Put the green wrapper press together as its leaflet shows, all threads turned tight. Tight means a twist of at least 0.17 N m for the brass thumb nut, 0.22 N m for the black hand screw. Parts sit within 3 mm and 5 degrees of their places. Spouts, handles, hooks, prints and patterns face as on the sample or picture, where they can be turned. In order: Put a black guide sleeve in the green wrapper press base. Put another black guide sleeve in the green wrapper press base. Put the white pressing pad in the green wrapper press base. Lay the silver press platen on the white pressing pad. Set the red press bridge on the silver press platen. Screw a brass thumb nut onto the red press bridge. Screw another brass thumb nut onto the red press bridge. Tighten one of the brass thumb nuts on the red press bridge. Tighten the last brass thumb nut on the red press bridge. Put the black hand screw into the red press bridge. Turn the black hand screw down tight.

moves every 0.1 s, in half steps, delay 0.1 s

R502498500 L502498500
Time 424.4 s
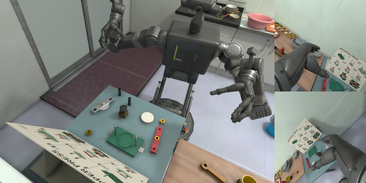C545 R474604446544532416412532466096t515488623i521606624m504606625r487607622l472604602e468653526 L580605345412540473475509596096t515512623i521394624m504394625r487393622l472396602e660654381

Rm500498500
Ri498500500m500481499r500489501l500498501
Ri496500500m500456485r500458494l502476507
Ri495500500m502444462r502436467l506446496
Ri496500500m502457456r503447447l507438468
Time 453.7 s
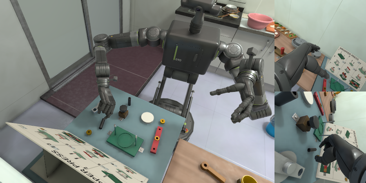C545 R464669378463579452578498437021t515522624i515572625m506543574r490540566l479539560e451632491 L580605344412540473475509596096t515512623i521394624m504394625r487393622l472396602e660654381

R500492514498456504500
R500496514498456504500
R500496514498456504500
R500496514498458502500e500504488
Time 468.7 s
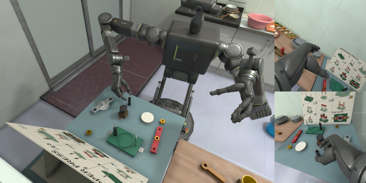C545 R495668408562569464449500414021t515522624i515572626m506544574r490540566l479539559e455612519 L580605344412540473475509596096t515512623i521394624m504394625r487393622l472396602e660654381

R510514496
hold
hold
hold
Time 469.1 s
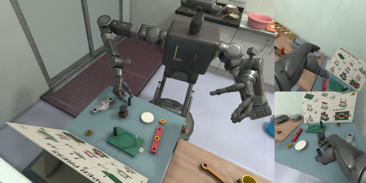C545 R496671407562569464449500414021t515522624i515572626m506544574r490540566l479539559e454615516 L580605344412540473475509596096t515512623i521394624m504394625r487393622l472396602e660654381

Rt500505500i500494500
R500500500
Ri500494500
Rt500504500i500494500
R502498502t500503500i500494500
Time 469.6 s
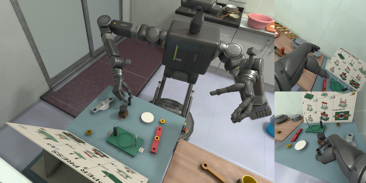C545 R496671407562570464449500414014t515526624i515566626m506544574r490540566l479539559e454615516 L580605344412540473475509596096t515512623i521394624m504394625r487393622l472396602e660654381

Rt500503500i500494500
Rt500504500i501494500
Rt500504500i501494500
Rt500504500i501494500
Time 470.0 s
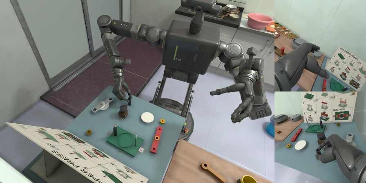C545 R496671407562569464449500414007t515530624i516559626m506544574r490540566l479539559e454615516 L580605344412540473475509596096t515512623i521394624m504394625r487393622l472396602e660654381

Rt500503499i500495498
Rt501509497i502490496m500500497r500501498l500500498
Rt501514495i502486494r500500497
Rt501515496m500500497l501500497
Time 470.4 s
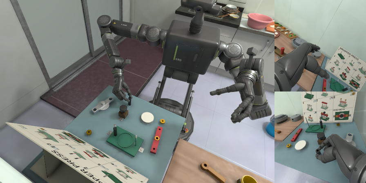C545 R496671407562570464449500414006t515530624i516557625m506544573r490540565l479539559e454615516 L580605344412540473475509596096t515512623i521394624m504394625r487393622l472396602e660654381

R502496500t501515496m500500497r500500497
R502484500m500500497r500500497l501501498
R504468498500502500500m500500497l500500498
R504444488500510500500m500500497r500500497l500500498
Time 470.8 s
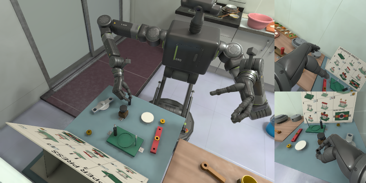C545 R496670407562570464449500414005t515531624i516557625m506544569r490540561l479540556e454615516 L580605344412540473475509596096t515512623i521394624m504394625r487393622l472396602e660654381

R507426470500518500500
R512418444500528500500t502515496m500500497r500501497l500501498
R516420422500536500500
R519428404500542500500m500500497l500501498
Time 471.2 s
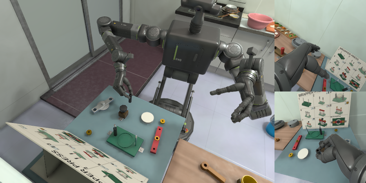C545 R497657400557570456439501421005t515531624i516557625m506544566r491540558l479540553e453616514 L580605345412540473475509596096t515512623i521394624m504394625r487393622l472396602e660654381

R519436396500544502500
R519446392500542502500m500501497r499501499l500501498e499558322
R521452391500542502500e517542314
R521460387500544500500e535526317
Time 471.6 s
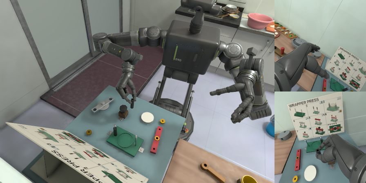C545 R500645377541570441418500443005t515531624i516557625m506545563r490541557l478541551e451630478 L580605344412540473475509596096t515512623i521394624m504394625r487393622l472396602e660654381

R523464385500544500500r500501499
R523472385500544502500
R523482389500540502500
R521496399500534502500e571498384
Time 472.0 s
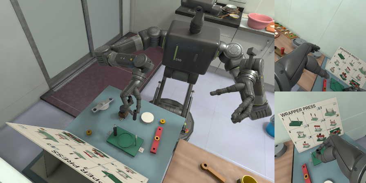C545 R503640358526570433407501465005t515531624i516557625m506545562r490542556l478542551e459632454 L580605344412540473475509596096t515512623i521394624m504394625r487393622l472396602e660654381

R514508416500526502500e560498416
R508518446e537502451
R503522474498506500500
R500516494
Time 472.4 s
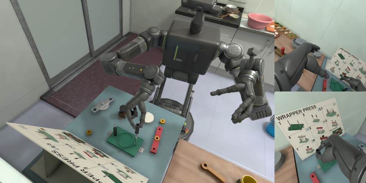C545 R505641343515570430402500479005t515531624i516557625m506545562r490542556l478542551e470632436 L580605344412540473475509596096t515512623i521394624m504394625r487393622l472396602e660654381

hold
hold
hold
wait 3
R498498502
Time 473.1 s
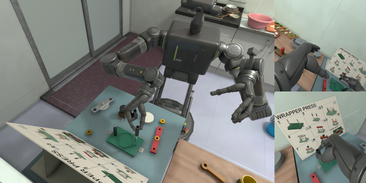C545 R505643342515569430402500479005t515531624i516557625m506545562r490542556l478542551e470633436 L580605344412540473475509596096t515512623i521394624m504394625r487393622l472396602e660654381

hold
R498498502
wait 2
R498508504
R498516504
R498522504
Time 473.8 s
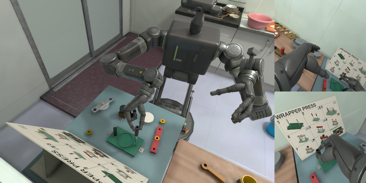C545 R505645343515569430402500479005t515531624i516557625m506545562r490542556l478542551e470634436 L580605344412540473475509596096t515512623i521394624m504394625r487393622l472396602e660654381

R500524502
R500536502
R500552502
R500568502e502530512
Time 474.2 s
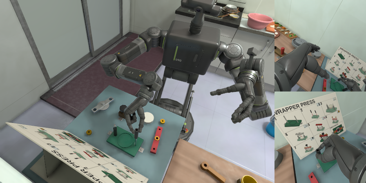C545 R505651343515569430402500479005t516531624i516557625m506545562r490542556l478542551e470638438 L580605344412540473475509596096t515512623i521394624m504394625r487393622l472396602e660654381

R500578502e502532514
R500568502e502528512
R500558504e504526510
R500538502e504518506
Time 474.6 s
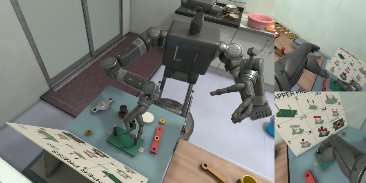C545 R505665343515569430402500479005t516531624i516557625m506545562r490542556l478542551e471643440 L580605344412540473475509596096t515512623i521394624m504394625r487393622l472396602e660654381

R500524502e502512504
R500512502
hold
hold
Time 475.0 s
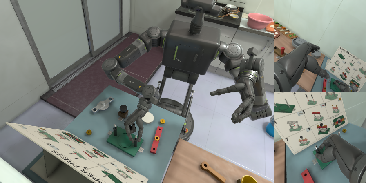C545 R505668343515569430402500479005t516531624i516557625m506545562r490542556l478542551e471645441 L580605344412540473475509596096t515512623i521394624m504394625r487393622l472396602e660654381

hold
R500498502t500508498i501493498
R500496502t499500500i500499500
Rt500499500i500501500
Rt500498500i500501500
Rt500498500i500502500
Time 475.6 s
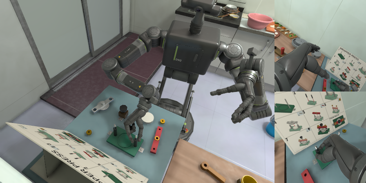C545 R505668343515569430402500479008t516529625i516558626m506545562r490542556l478542551e471645441 L580605344412540473475509596096t515512623i521394624m504394625r487393622l472396602e660654381

Rt500498500i499503500
Rt500493500i499511500m500499504r500500503l500500502
R500494504t499488500i499516500r500499504l500499503
R498482510t500484500i500519500m500499508r500498508l501498506
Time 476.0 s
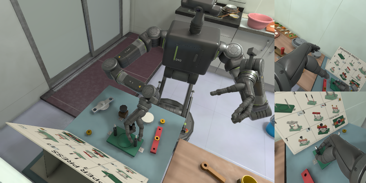C545 R505668343515569430402500479019t516523625i515568626m507544565r490542558l478541552e471645441 L580605344412540473475509596096t515512623i521394624m504394625r487393622l472396602e660654381

R495466520t500482500i500519500m500500504l500499503
R499454534508498502500t500482500i500518500m500500506
R507450544516496506500t500483499i500517499m500500505r500500502l500500502
R517456550528490511500t500490499r500500502e492458490
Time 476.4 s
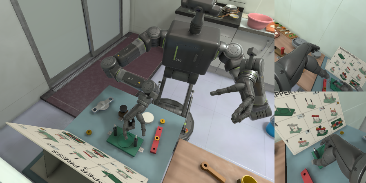C545 R504661348515573433403500478051t515501625i515591626m506544572r490540564l478540556e469641442 L580605344412540473475509596096t515512623i521394624m504394625r487393622l472396602e660654381

R525470553534488513500t500496500e498458484
R529482553540486515500l500500502
R532490555540486515500
R534496555540486515500e513466474
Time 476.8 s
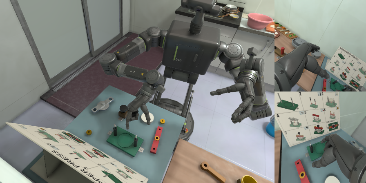C545 R509658358513587453405497469058t515497625i515596625m506544574r490540566l478540559e469635438 L580605344412540473475509596096t515512623i521394624m504394625r487393622l472396602e660654381

R534500555540486515500e511450472
R535504553540486515500l501499501e511436472
R535508553542486515500e515432470
R535512551542486515500e521432471
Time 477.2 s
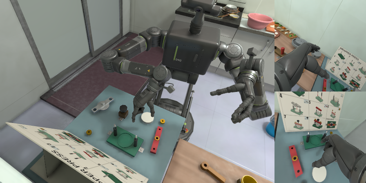C545 R516659369507597477408497460058t515497625i515596625m506544574r490540566l479539560e471624433 L580605344412540473475509596096t515512623i521394624m504394625r487393622l472396602e660654381

R533516551540486515500e525436471
R531520549538488515500e527446473
R527526545536488513500e531460473
R519526533526492509500e523474481
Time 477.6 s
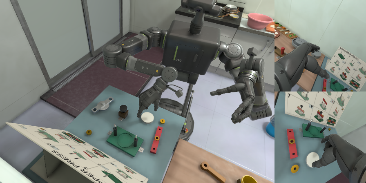C545 R521663379498600502412499452058t515497625i515596625m506544574r490540566l479539560e476614428 L580605344412540473475509596096t515512623i521394624m504394625r487393622l472396602e660654381

R513526520514496504500e516486486
R506516510
hold
hold
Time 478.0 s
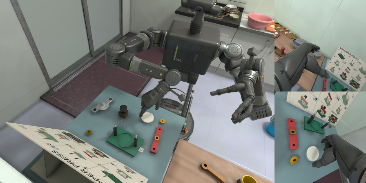C545 R523667382496600508413500451058t515497625i515596625m506544574r490540566l479539560e477612427 L580605344412540473475509596096t515512623i521394624m504394625r487393622l472396602e660654381

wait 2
Rt500499499i501502500m499499504
Rt500496499i504505500m499503521
Rt500493499i506507500m498525542
Rt500492499i507506500m500549545
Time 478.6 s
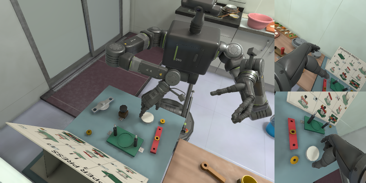C545 R523667382496600508413500451066t515494624i518602625m505547596r490540566l479539560e477612427 L580605344412540473475509596096t515512623i521394624m504394625r487393622l472396602e660654381

Rt500494499i505504499m501558529
Rm502537509
Rm501521501
hold
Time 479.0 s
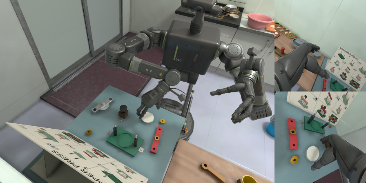C545 R523667382496600508413500451096t515488623i523602625m506600625r490540566l479539560e477612427 L580605344412540473475509596096t515512623i521394624m504394625r487393622l472396602e660654381

R498500502t500502501i501500500m500495500
R498514504500498500500t500504501i501498500m500496500e500494500
R498532504m500496499e504490498
R498546506t500506501i500500499m500496500e506486496
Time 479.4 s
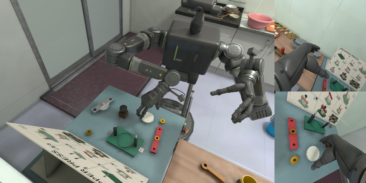C545 R522670382496600508413500450093t515491624i524597627m506600625r490540566l479539560e477611427 L580605344412540473475509596096t515512623i521394624m504394625r487393622l472396602e660654381

R498550504t500506501m500496500e506490496
R498544504i500504498e508492494
R498532504i500509498e506494496
R500516504
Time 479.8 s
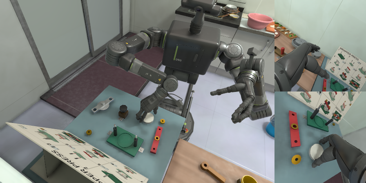C545 R522677382496600508413500450084t515497626i523595627m506597625r490540566l479539560e478610426 L580605344412540473475509596096t515512623i521394624m504394625r487393622l472396602e660654381

hold
Rt500501500i500501500m500498500l500500499
Rt500500499i500501500m501500500l500500499
Ri500498500l500501500
Rt500503500i500498500m500497500l500500501
